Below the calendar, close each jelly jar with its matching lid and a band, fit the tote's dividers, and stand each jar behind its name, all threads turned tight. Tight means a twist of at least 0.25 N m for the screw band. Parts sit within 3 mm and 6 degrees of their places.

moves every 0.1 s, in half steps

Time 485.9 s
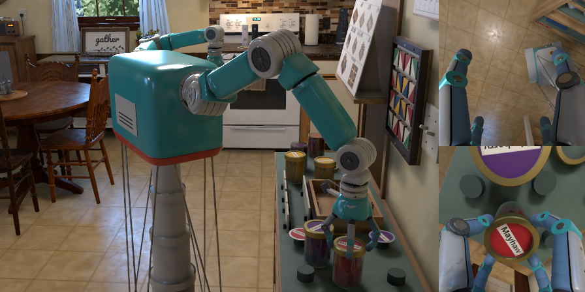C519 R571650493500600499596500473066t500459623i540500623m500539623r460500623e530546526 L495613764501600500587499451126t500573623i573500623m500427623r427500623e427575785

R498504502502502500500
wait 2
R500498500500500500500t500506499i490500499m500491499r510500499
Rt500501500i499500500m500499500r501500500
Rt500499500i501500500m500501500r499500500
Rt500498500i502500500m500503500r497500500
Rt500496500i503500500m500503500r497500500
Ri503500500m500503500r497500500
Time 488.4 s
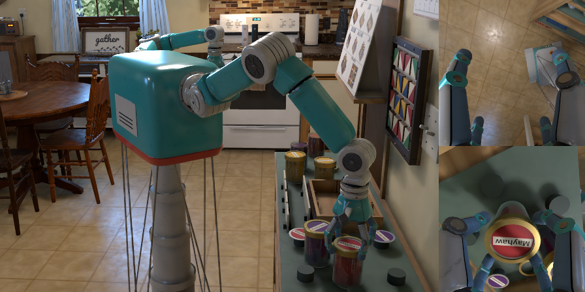C519 R571650493500600500461500592078t500454623i545500623m500545623r455500623e526548522 L495613764501600500587499451126t500573623i573500623m500427623r427500623e427575785

R498496500500406498500
R500498500500416498500
R500498498498436500500t500505500i495500500m500495500r505500500
R498498498498468500500
Rt500505500i495500500m500495500r505500500
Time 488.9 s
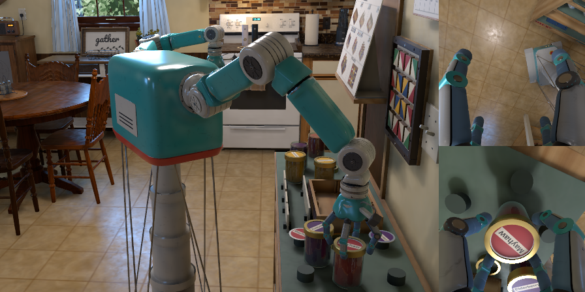C519 R571650493500600500413500549072t500457623i542500623m500543623r457500623e525548522 L495613764501600500587499451126t500573623i573500623m500427623r427500623e427575785

Rt500505500i495500500m500495500r505500500
Rt500501500i499500500m500499500r501500500
Rt500507499i490500498m500490498r511500498
Rt500514497i479500495m500479495r521500495
Rt500520494i471500491m500471491r529500491
Rt500519495m500472492
Ri473500492
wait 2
R500500500502518500500
R498504500502554500500
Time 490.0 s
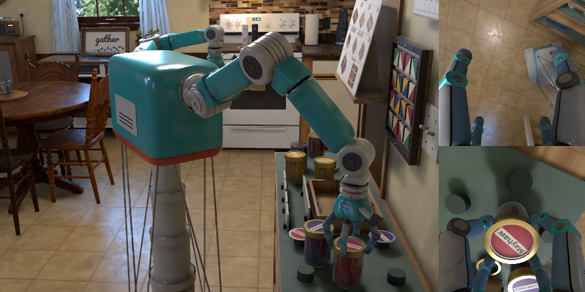C519 R571650492500600500416500554066t500461623i539500623m500540623r460500623e525548522 L495613764501600500587499451126t500573623i573500623m500427623r427500623e427575785

R498510500500582500500
R498514500500592502500
R498516500502594502500
R498518502502596502500
R498520502502596502500
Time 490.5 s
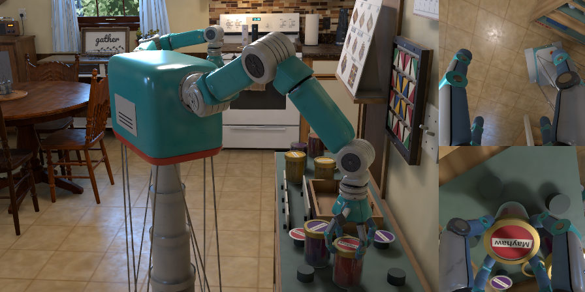C519 R570651493500600499483501599066t500461623i539500623m500540622r460500622e527548523 L495613764501600500587499451126t500573623i573500623m500427623r427500623e427575785

R496520502502594500500
R496520502502594500500
R498520502504594502500
R498520502504596502500
R498522502502596502500
